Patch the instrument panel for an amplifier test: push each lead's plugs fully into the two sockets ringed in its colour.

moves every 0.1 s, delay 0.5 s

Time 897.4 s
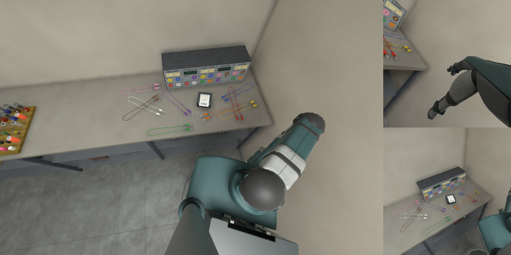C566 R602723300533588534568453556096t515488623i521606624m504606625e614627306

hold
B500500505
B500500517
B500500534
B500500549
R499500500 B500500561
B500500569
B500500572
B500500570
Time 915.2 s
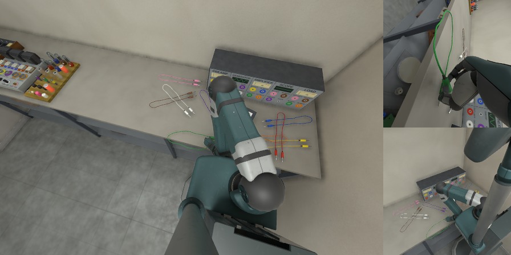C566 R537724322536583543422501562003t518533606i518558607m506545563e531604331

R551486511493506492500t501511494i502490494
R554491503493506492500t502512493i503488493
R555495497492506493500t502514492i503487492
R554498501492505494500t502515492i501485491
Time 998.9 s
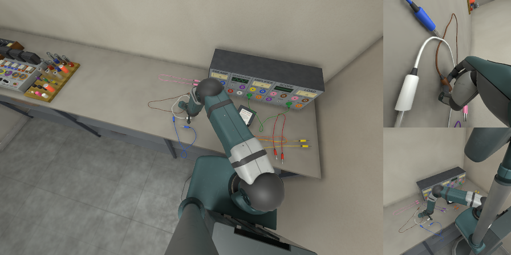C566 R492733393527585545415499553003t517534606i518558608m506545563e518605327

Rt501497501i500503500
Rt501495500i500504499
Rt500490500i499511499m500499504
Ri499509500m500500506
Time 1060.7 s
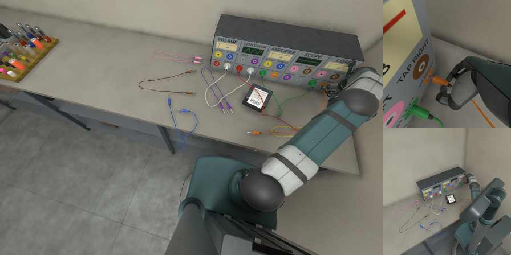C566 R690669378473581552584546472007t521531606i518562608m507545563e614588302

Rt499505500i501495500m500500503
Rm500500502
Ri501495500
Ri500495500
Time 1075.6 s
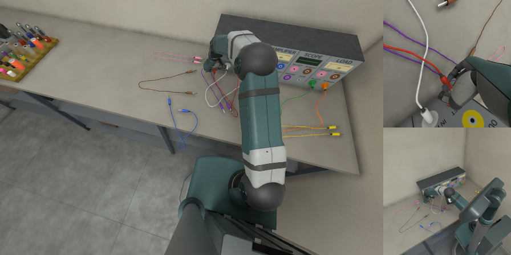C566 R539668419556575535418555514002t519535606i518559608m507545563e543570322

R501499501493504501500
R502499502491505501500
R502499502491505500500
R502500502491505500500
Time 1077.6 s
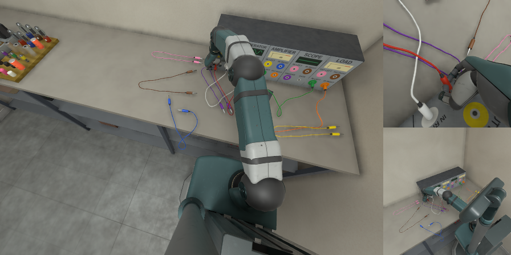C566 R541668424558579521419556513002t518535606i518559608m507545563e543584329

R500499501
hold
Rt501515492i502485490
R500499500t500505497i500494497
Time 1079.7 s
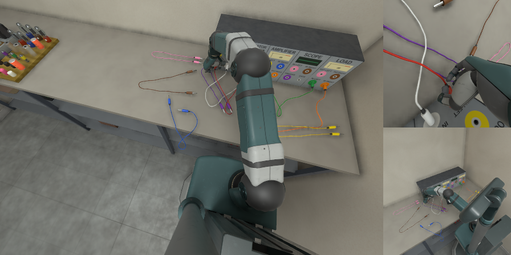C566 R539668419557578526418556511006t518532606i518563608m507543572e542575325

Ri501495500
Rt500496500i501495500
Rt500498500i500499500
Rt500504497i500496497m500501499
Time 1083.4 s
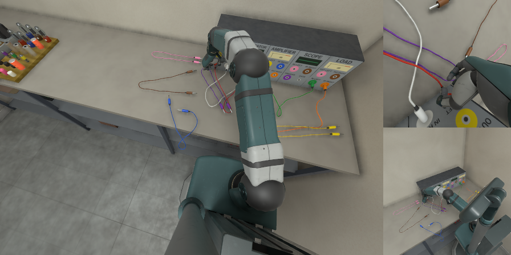C566 R537665421557578527418557510013t518528607i518566608m507544574e542576325

R500500500
hold
hold
R500497500
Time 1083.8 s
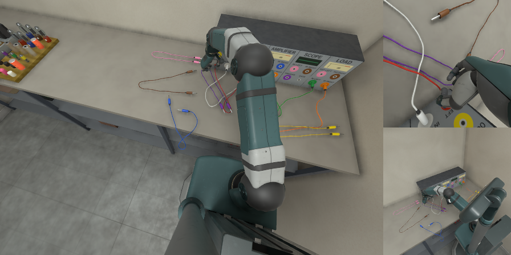C566 R534662415556578528418557509013t518528607i518566608m507544574e541570322

R500492500e500493500
R500486500e500486500
R501481500e500480500
R501477500e500478500
R500472500e500476499
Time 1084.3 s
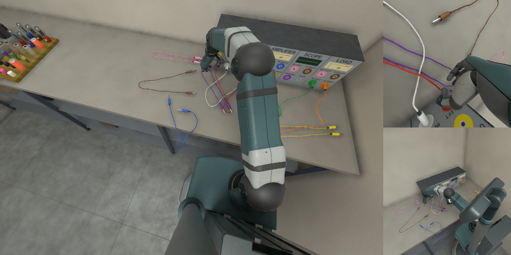C566 R534662415556578528418557508013t518528607i518566608m507544574e541569321

R500474499e500477499
R500479499e500479500
R500481500e500480500
R500481500e500480501
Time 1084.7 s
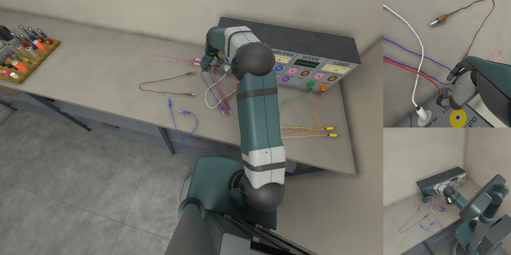C566 R534661415556578528418557508013t518528607i518566608m507544574e541567321

R500479500e500479500
R500478500e500479500
R500479500e500479500
R500480500e500479500
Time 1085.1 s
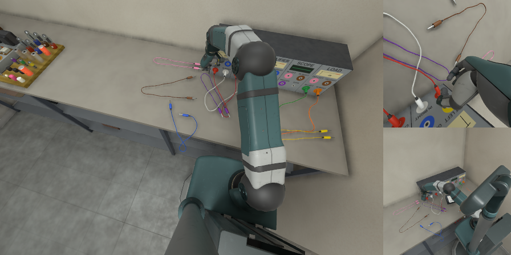C566 R534660415556578528418557508013t518528607i518566608m507544574e541568320

R501479500e500479500
R501479500e500479500
R500479500e500479500
R500478500e500479500
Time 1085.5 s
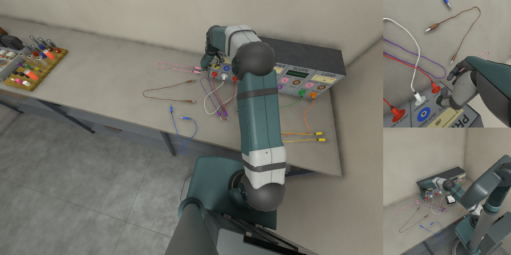C566 R534660415556578528418557508013t518528607i518566608m507544574e541568320

R500478500e500479500
R500479500e500479500
R500480500e500479500
R500481500e500480500
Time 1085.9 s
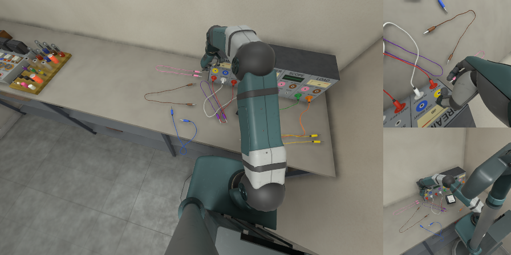C566 R534660415556578528418557508013t518528607i518566608m507544574e541567320

R500484500e500481501
R500489499e500486501
Re500493501
hold
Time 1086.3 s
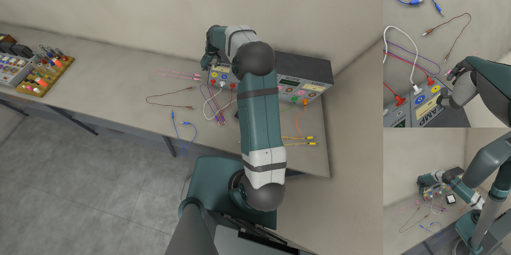C566 R534660415556578528418557508013t518528607i518566608m507544574e541568320

hold
R495499479501504502500t500499500i500501500
R490499458503509504500
R492502446503512505500
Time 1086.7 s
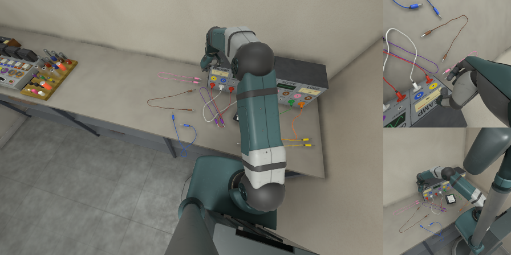C566 R534661415556578528418557508013t518528607i518566608m507544574e541568321

R499507448503515506500
R509513455503517506500
R516517461502518506500
R520518465502518506500
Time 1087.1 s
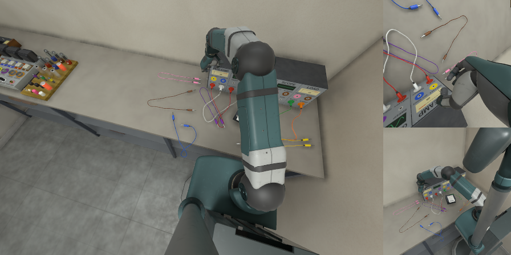C566 R533662411556578527418556510013t517528607i518566608m507544574e540566318

R522518469502518506500
R523519472502518506500
R523519474502518506500
R524519474502518506500
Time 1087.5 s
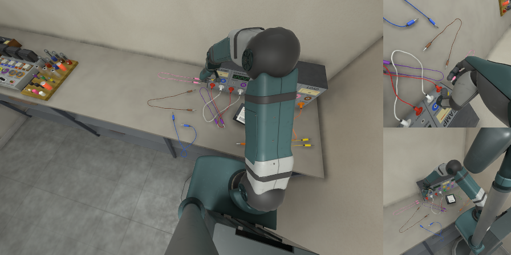C566 R533665390554581520417548530014t517527607i517567608m507544574e541552307

R524518474503518506500
R524518474503518506500
R523517474503517505500
R523518474502517505500
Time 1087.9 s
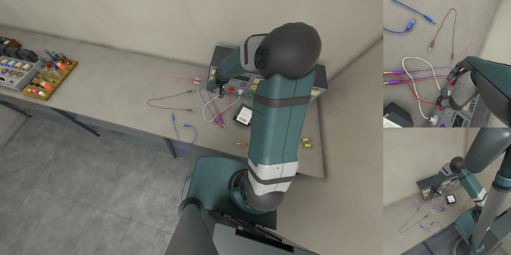C566 R541673377551586509425539553014t517527607i517567608m507544574e545548303

R523517475503518506500
R523517476503518506500
R523517476503518505500
R523516476503517505500
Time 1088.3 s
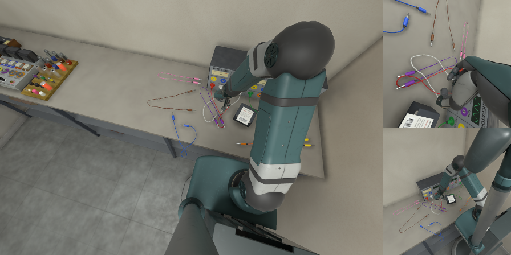C566 R551681365544590500439530573014t517527607i517567608m507544574e550547303

R522516476503517505500
R522516476504518505500
R522516476504518505500
R521515477504518505500
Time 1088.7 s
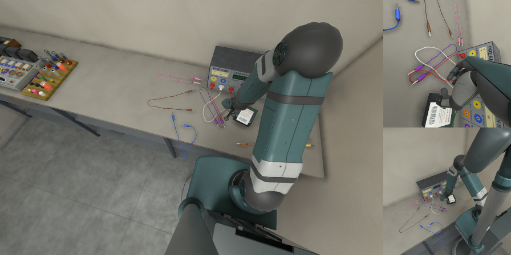C566 R560689354535593494458522588014t517527607i517567608m507544574e555549305

R521515477504518505500
R521516477504518505500
R521516477504517504500
R520515477504517504500
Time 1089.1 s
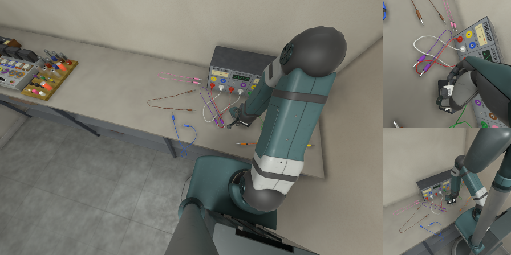C566 R568696344525596490480515597014t517527607i517567608m507544574e562553308

R520514478504518504500
R519515478504518505500
R519516478505518504500
R519518479505518504500
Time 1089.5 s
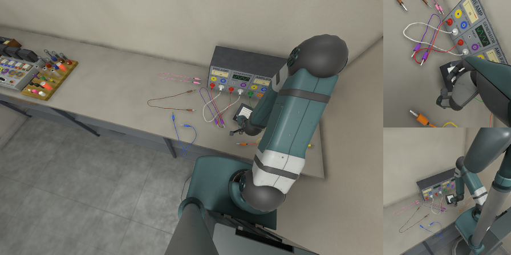C566 R576702335515598491506508599014t517527607i517567608m507544574e571559312

R518520480505517503500
R513524485503512502500
R508526490
R504518496500502500500
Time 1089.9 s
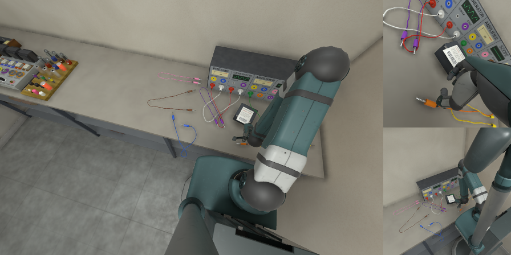C566 R583709326506600494531504595014t517527607i517567608m507544574e582568315

hold
hold
hold
hold
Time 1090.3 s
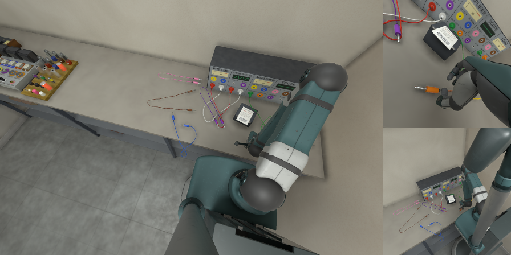C566 R589717318501600500551500586014t517527607i517567608m507544574e593581317

R495506502500499500500
R491512504501498501500
R493514504
R497513502
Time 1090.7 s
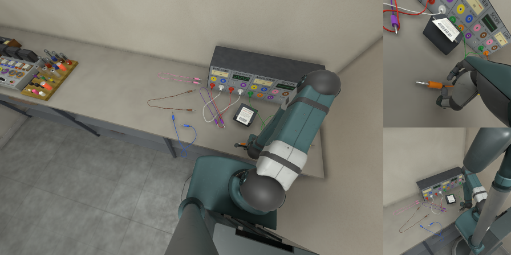C566 R591722317501600500553500585014t517527607i517567608m507544574e595587318

R499510500
R500507500
R500504500
hold
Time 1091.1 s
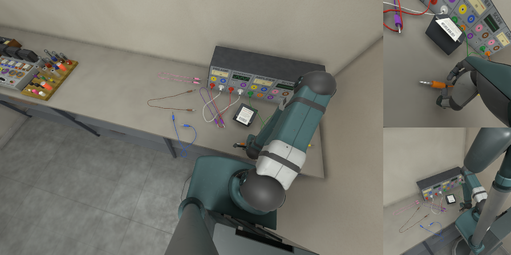C566 R589724318500600500552500586014t517527607i517567608m507544574e594590320

hold
R500500500t500505499i500495500
R500500500500501501500
R500500500502506503500t500505500i500495500
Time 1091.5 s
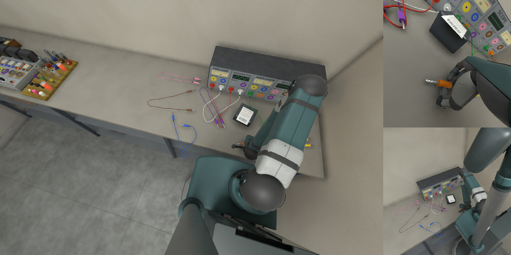C566 R588729318500600501551500586014t517527607i517567608m507544574e594595321

R500500500504511506500
R500500499506514508500t500500501i500499500
R500499499506514508500t500501498i501496498m500500499
R500500499507514508500t501506496i502491496m500500497
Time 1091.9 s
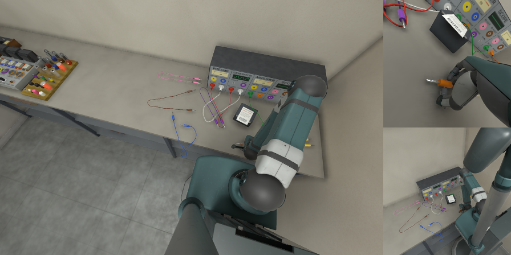C566 R588729318499600501552500585009t518530606i518564608m507544574e594595321

R500500500508514507500t501510494i502488494
R500500499508514507500i501491496m500500497
R500500499508513507500t501509497i501491497m500500497
R500500500505508504500t501507498i501493498m500500497
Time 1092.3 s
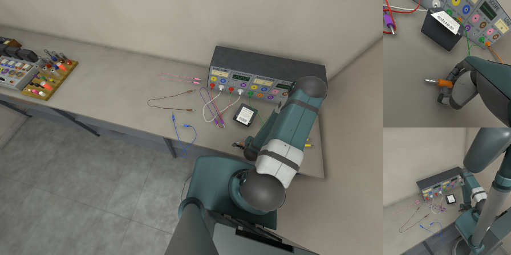C566 R588729318491599508565500576007t517531607i518563608m507544574e595596321

Rt501504498i501495498m500500497
Rt500503498i501496498m500500497
Rt500501499i501497499m500500497
Rt499502499
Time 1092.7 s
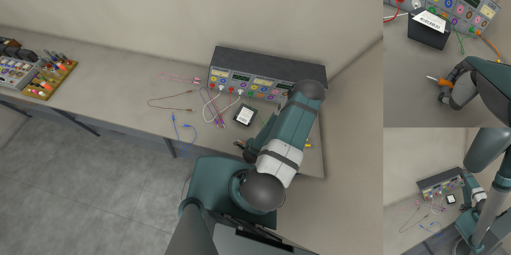C566 R587729319483596521579500562003t518533605i518559606m507544570e596600320

R500501499t500507496i501491495
Rt501513493i503486491m500501500
R500501500t501515492i503485491m500501499
Rt501516492i503484491
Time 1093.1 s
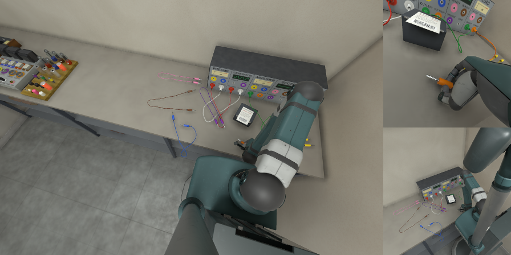C566 R587729319482595525581500558003t519534606i518559608m507544566e597601321

Ri503485492m500501498
hold
hold
R500494501
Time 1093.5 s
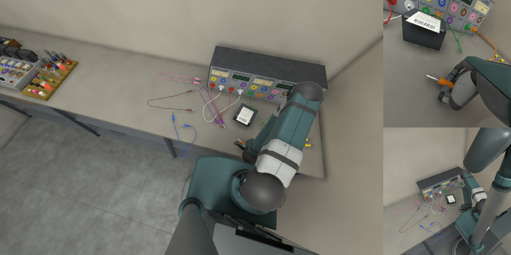C566 R587729319482595525581500558003t518534605i518558607m507544565e597602321

R501487501
R502481502
R502478504500501501500
R504473508500504504500
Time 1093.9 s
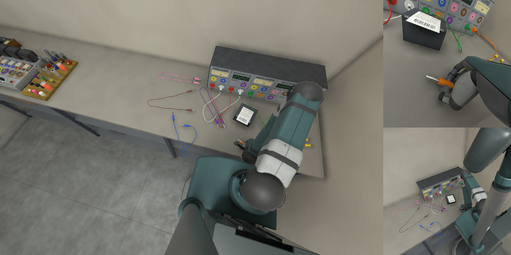C566 R587729319482595525581500558003t518534606i519558607m507545563e597602321

R507468513500507507500
R511464520499510510500
R514462526499512512500
R518465533498513512500
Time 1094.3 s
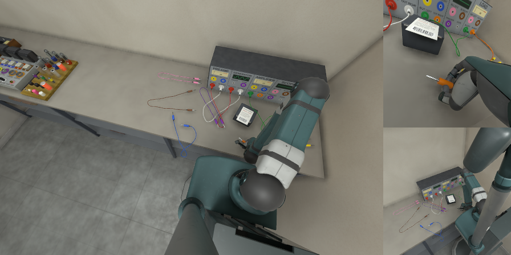C566 R588723319482595525581500558003t518534606i519558607m507545563e597596320

R521472540498513512500
R524483545498513512500
R525492548497513511500
R525499548497513511500
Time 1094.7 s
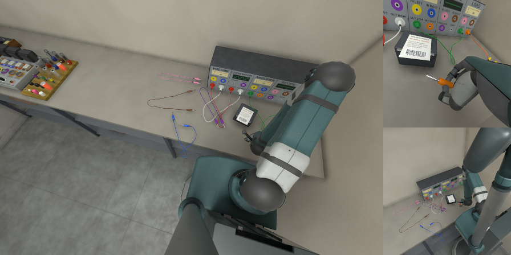C566 R592708328473592527588512546003t518534606i519558607m507545563e591570311

R525502548497513510500
R525503548497514510500
R525503547497514510500
R524504547496514509500
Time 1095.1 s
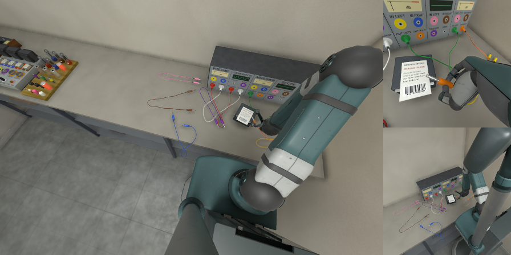C566 R600699344464588531591527530003t518534606i519558607m507545563e587560306

R524506547496515509500
R521512545496515508500
R518519541496514508500
R512531530496514507500
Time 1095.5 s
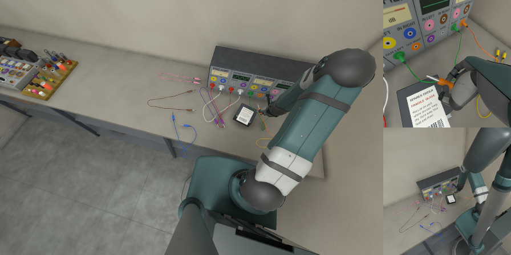C566 R609700365457583534590542510003t518534606i519558607m507545563e587564309

R507538519497513506500
R504536512498508503500
R503528508500503501500
R502515504
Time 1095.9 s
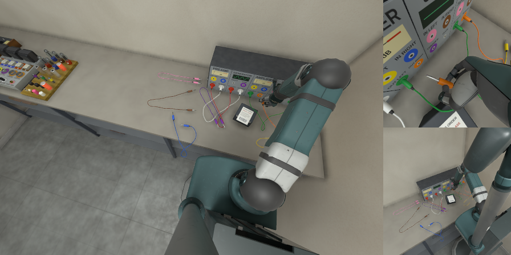C566 R618704384454580539584554489003t518534606i519558607m507545563e590576315

hold
hold
hold
R501501503501501500500
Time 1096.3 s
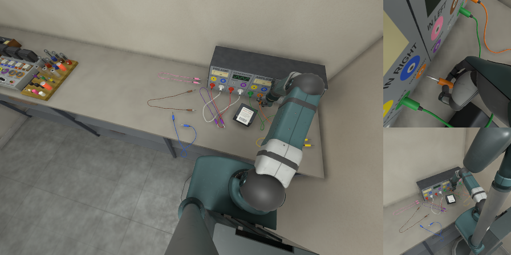C566 R621718392454579541577559474003t518534606i519558607m507545563e592594322

R502502506
R502502507
R502501506
R502500505
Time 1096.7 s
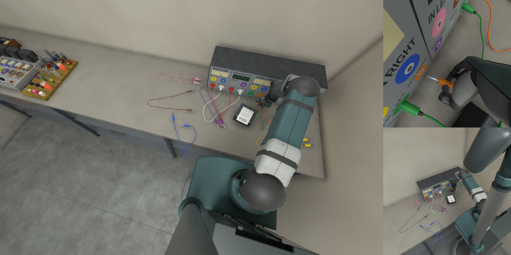C566 R621721393454578542577558474003t518534606i519558607m507545563e592598323

R501500505
Rt503516491
R500500501
hold
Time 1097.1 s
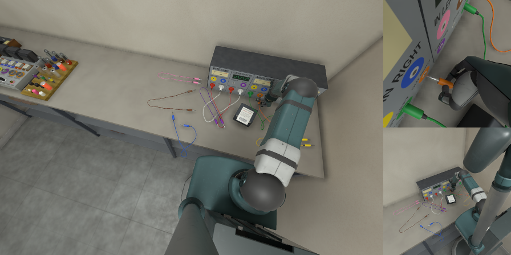C566 R622721395455578543577559474003t518534606i519558607m507545563e592600323

hold
R500497500t502519489i503482489
R499495500501500500500t503519489
R498493501
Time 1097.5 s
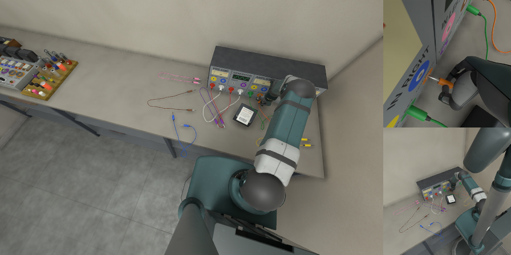C566 R622721397455578543577559474003t518534606i519558607m507545563e592602323

R498493501501500499500
R499495502503499498500
R500497504505498497500t501519488i504482488
R501498506505498497500
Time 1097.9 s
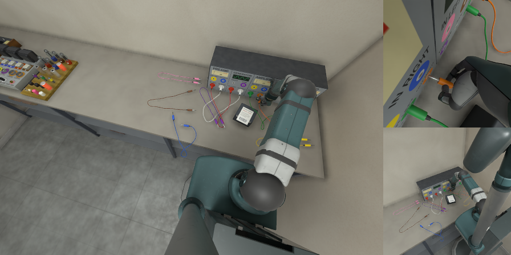C566 R622721397455578543577559474003t518534606i519558607m507545563e592602323

R502499506504499498500
R502499508
R503499509501499499500
hold
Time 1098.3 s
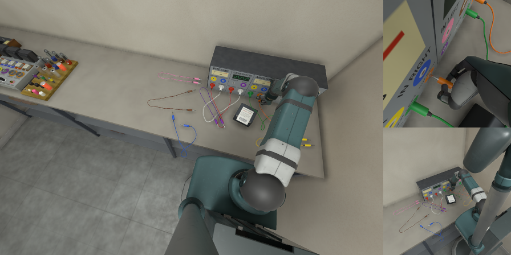C566 R622719398456578545578558477002t521535606i519558607m507545563e592599323

hold
hold
hold
R500499501t500510495i502490495
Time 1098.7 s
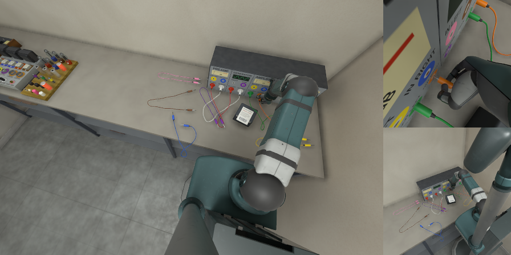C566 R622718400457577548580557480002t521535606i518558607m507545563e591599323

R500499500t500499500i500499500
R500499500t500498500i500502500
R500499499500501500500t500497500i500503500
R499500495501505501500
R498500490501509503500
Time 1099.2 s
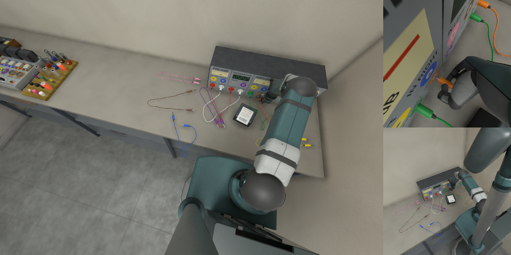C566 R622718400457577548580557481002t520535606i518558607m507545563e591600324

R497500487501511503500m500500501
R497500487501510503500t499500500m500499504
R498500492500506502500t498500500i500501500m500498507
Rm500498508
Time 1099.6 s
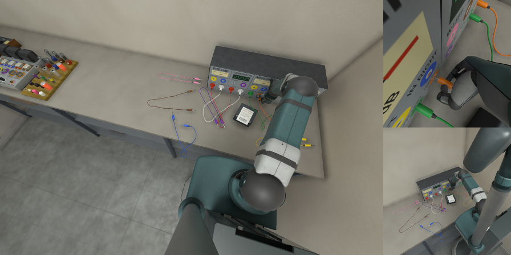C566 R622718400458576549580557480006t521532606i518561608m507545563e591599323

Rt498500500m499500506
Rm499500504
Rt499505500i500495500m500500503
Rm500500502
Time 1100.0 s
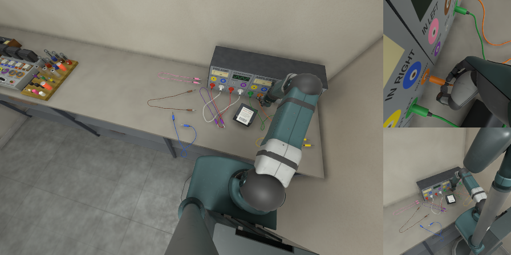C566 R621718395462574556574560470007t520532606i518562608m507545565e591595323

Ri501495500
Ri501495500
Ri501495500
Rt500501500i500495499
